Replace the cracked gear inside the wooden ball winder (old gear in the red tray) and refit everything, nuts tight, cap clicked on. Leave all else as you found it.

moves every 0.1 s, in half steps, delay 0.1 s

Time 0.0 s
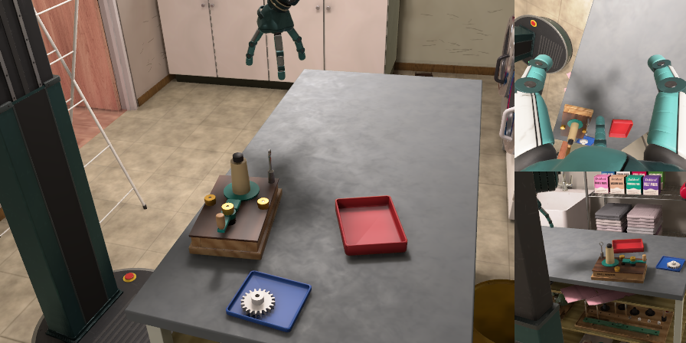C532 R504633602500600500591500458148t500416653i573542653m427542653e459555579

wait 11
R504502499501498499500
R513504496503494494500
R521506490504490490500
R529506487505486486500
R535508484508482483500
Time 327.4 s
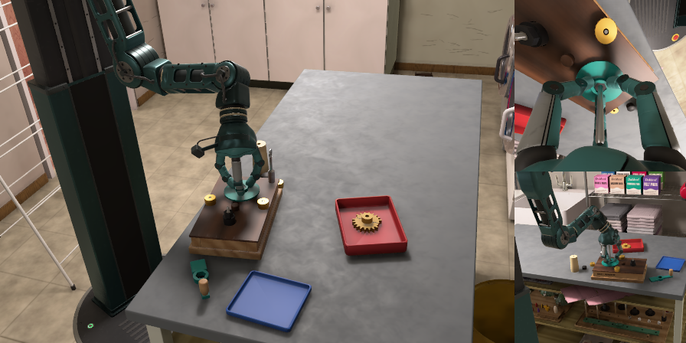C532 R478670511501600500502500600024t500480651i517510651m482510651e420613560

Rt500499500i501501500m499501500
Rt500498500i501501500m499501500
Rt500498500i502501500m498501500
R500498500t500494500i505503500m495503500
Rt500493500i506504500m494503500
Rt500494501i506503501
Rm497502501
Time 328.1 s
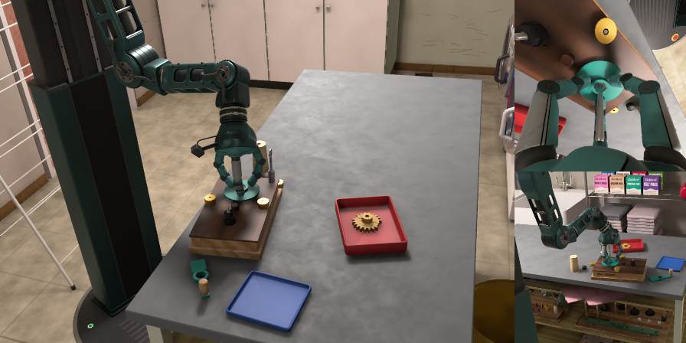C532 R478669511501600500502500600037t500473652i523513651m477513652e420613560

Rt500498501
R500498500t500497500i503502500m497502500
R500488500t500494500i506503500m494503500
R499474496
R493458479500502500500t500496500
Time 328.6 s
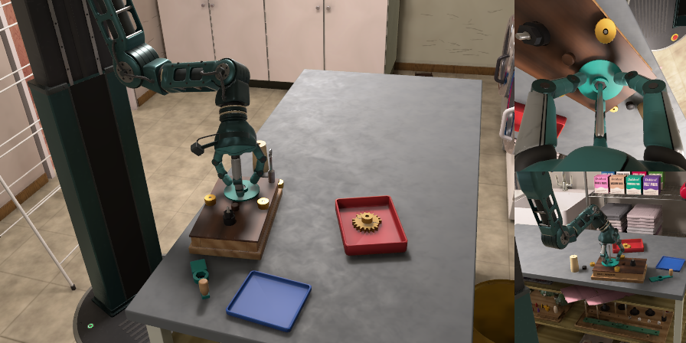C532 R478668511501600500502500600051t500466653i529517652m471517652e420613560

R484448459
R472458431501504501500
R461478410
R458496399499504501500
R457504398499504501500
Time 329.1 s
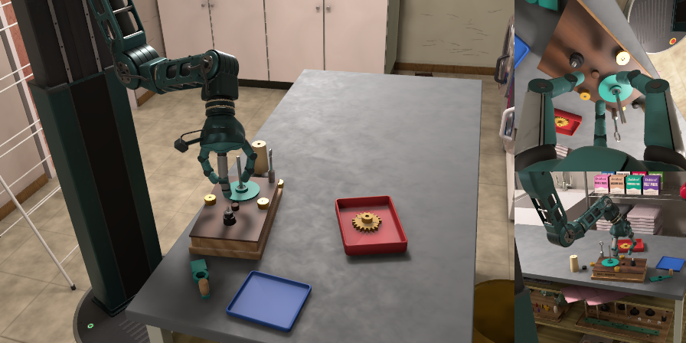C532 R472659495501600501504499600057t500463653i532518652m468518652e422611555

R457506398500504500500
R457508398500504500500
R460514400497504500500
R463522406497504500500
R467532424499504501500
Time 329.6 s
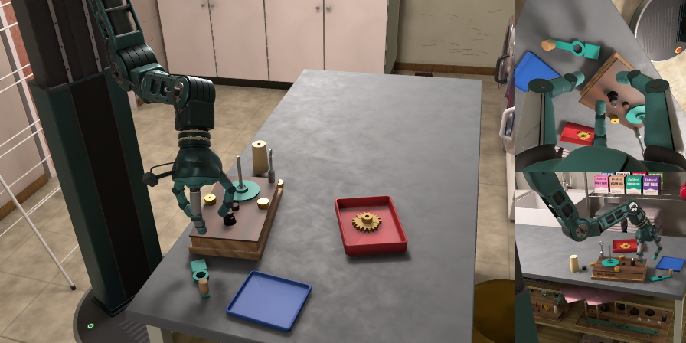C532 R461661468501600501508499600057t500463653i532518652m468518652e424607541

R475540443499504501500
R485542466
R495536485
R499522496
hold
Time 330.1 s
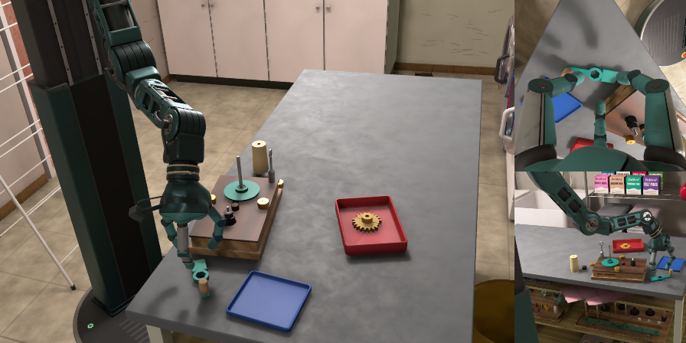C532 R456671456500600501510499599057t500463653i532518652m468518652e425601530

hold
hold
R500514503500506500500
R499528504500510500500
R499538504
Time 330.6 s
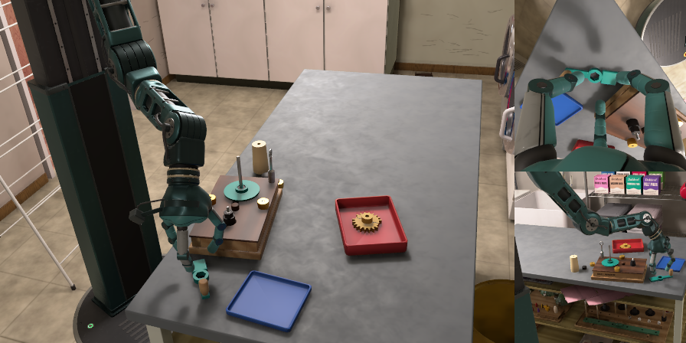C532 R456673457500600500513500599057t500463653i532518652m468518652e425601530

R500542500
R500538500
R500532500
R500524500
R500516500
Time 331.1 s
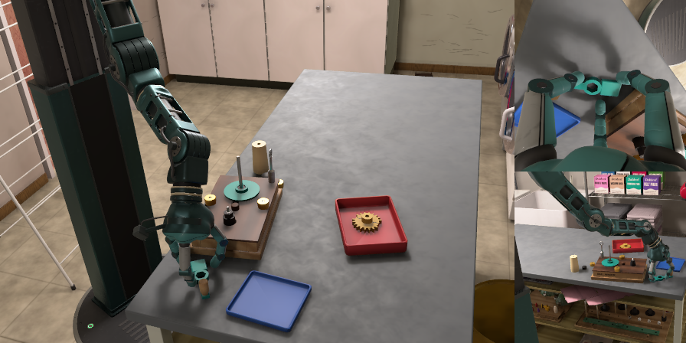C532 R456683457500600500514500599057t500463653i532518652m468518652e428599527

hold
R500502500
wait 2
Rt500503500i498499500m502499500
Rt500508500i493496500m507496500
Rt500512500i490494500m510494500
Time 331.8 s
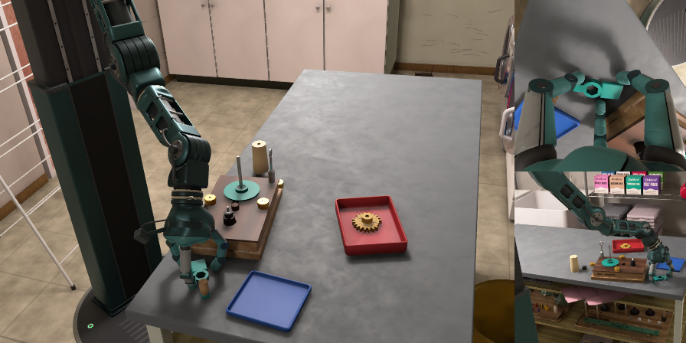C532 R456684457500600500514500599055t500465652i531518652m469518652e428598526

Rt500511500i490494500m510494500
Rt500503499i496498499m504498499
Rt500505497i494496497m508495496
Rt500509495i489494494m514492493
Rt500510496
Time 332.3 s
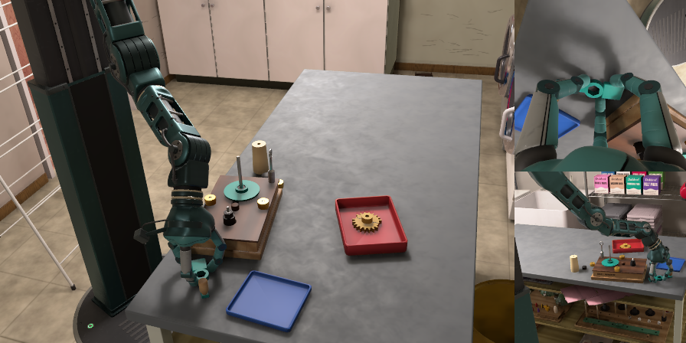C532 R456685457500600500514500599037t500474652i522513651m475514652e428598526

Rt500508497i491495496
Ri492496497m513492495
Rm513492495
Rm513492495
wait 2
R500488500
R500472500500502500500i493497498m513491495
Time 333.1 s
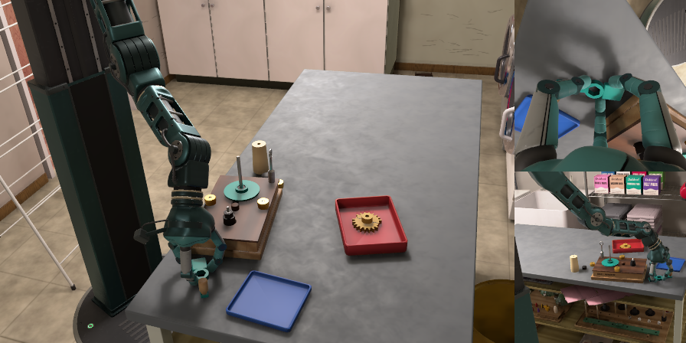C532 R456685457500600500514500599035t500475651i521512650m475514652e428598526

R503446506500510500500i493497498m514491494
R507424515500520500500i493497498m514490494
R519412535500528500500i492497497m514490493
R531414557500532500500i492497497m514490494
R541430578500532500500i492498497m514490494
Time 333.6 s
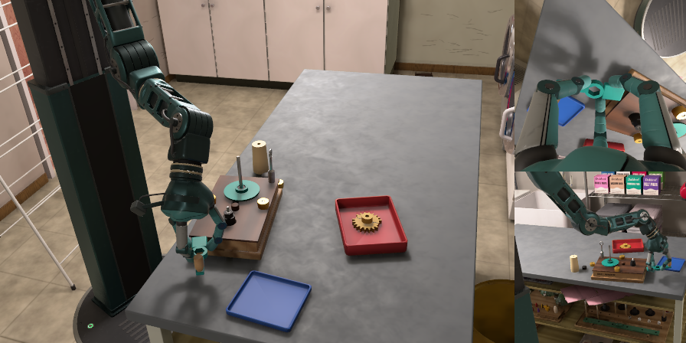C532 R457669461500600500527500596035t500475651i521512651m475514652e427602533

R547448590501532501500i492498497m513490494
R548466588501530501500i492498497m513490494
R544482578503526500500i492498497m513490494
R532502562503522500500i492498497m513490494
R522518541501516501500i492498497m513490494
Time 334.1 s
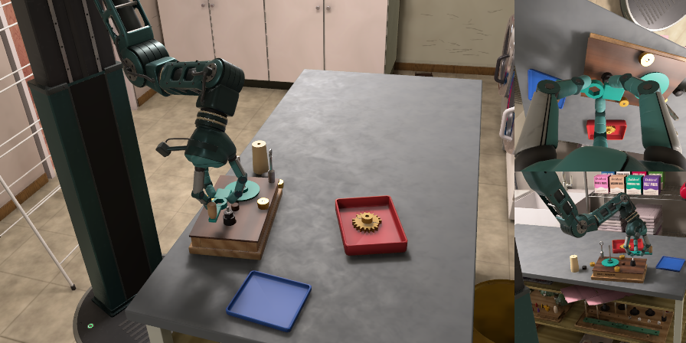C532 R469657482501600499552500585035t500475651i521512651m475514652e430606543

R510520521501508501500i492498498m513490494
R503512506i492499498m513490494
R500506500t499507498i492499498m513490494
Rt499507498i492499497m514489494
Rt499507498i492499497m514489494
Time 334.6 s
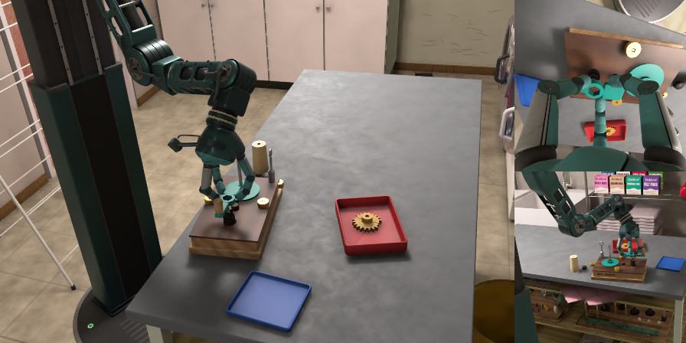C532 R472660488500600500558500581035t500475651i521512651m475514652e432606545

Rt499507497i492499497m513489493
Rt499507497i493499497m513489493
R499502496503496497500t499507497i493499497m513489493
R496506493503492494500i493499498m513490494
R497516494t499507498i493499498m513490494
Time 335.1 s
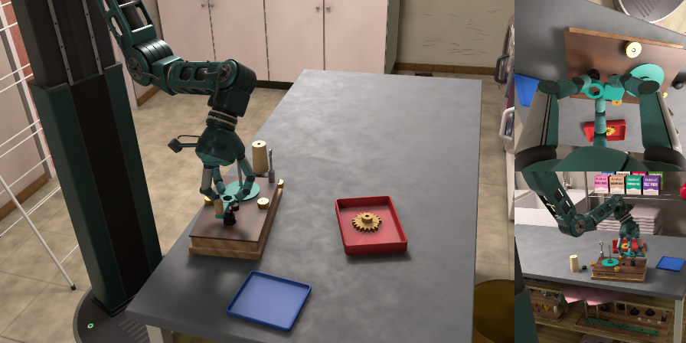C532 R472660487501600501557499582035t500475651i521512651m475514652e432606545

R499524499t499507498i493500498m513490494
R500524500t499507498i493500498m513489494
R500520500t499507497i493500497m513489493
R500514500t499505498i495501499m511490495
R500508500t499504499i497502500m509491496
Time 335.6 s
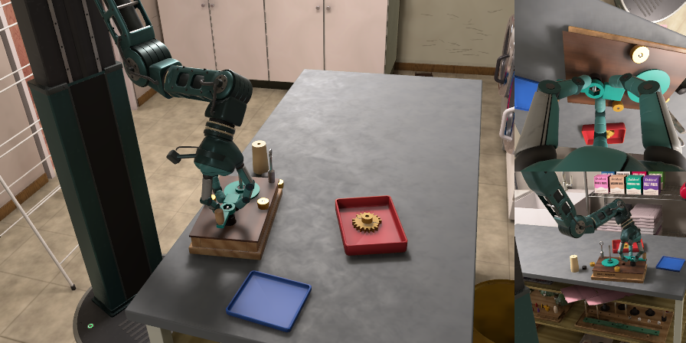C532 R471666487502600502555497583035t500475652i521512651m476514652e430606545

R500504500i497502500m509491496
Ri496502499m511490494
Ri496502499m511490495
Ri496502499m511490495
Ri496502499m511490495
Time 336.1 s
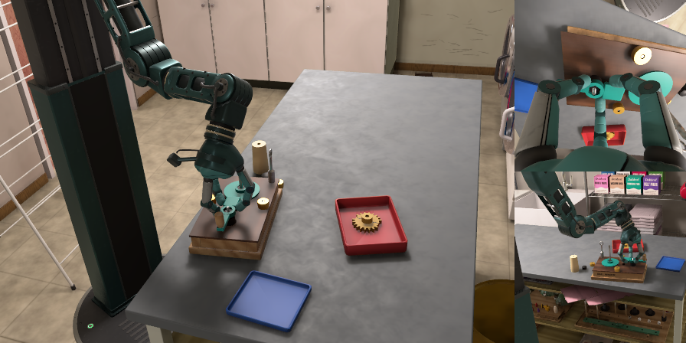C532 R471667487502600502555497583036t500474652i522513651m476514651e430606545

R500504500i496502499m511490495
R500508500i496502499m511490495
R500508500i496502499m511490495
R500506500t500504498i496503500m511490495
Ri496503500m511490495
Ri496502499m511490495
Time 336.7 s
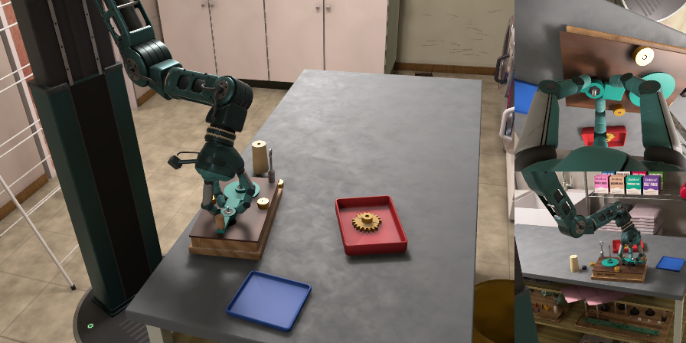C532 R471668487502600501555497583036t500475652i522513651m476514651e431606545

Ri495502499m511490495
Ri494502499m511490495
Ri495501499m509492496
Rt500501500i498500500m503497499
Rt500499500i501500500m499500500
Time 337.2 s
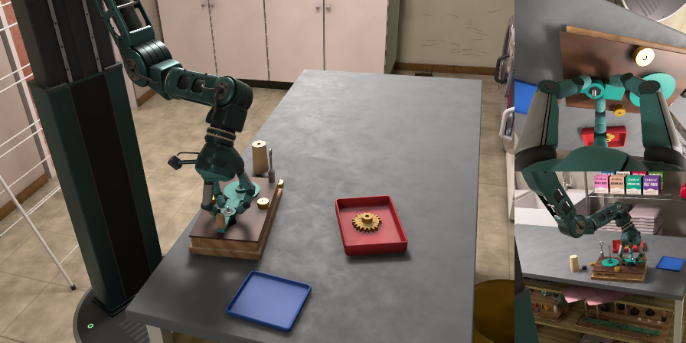C532 R471668487502600501555497583036t500475651i522513651m476514651e431606545

Rt500498500i501501500m499501500
Rt500497500i502501500m499501500
Rt500497500i503502500m498501500
Rt500493500i506504500m495503500
hold
